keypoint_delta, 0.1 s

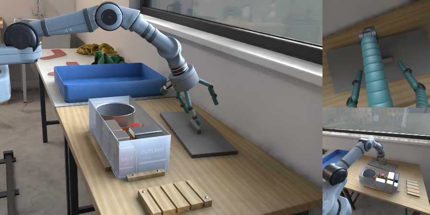R 182 475 1269, 48 87 13, 66 -25 -71, 128. Base. Camera 554, 2 34 94, 100 -5 0

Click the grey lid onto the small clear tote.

R502509500501500499500500499 B500500500
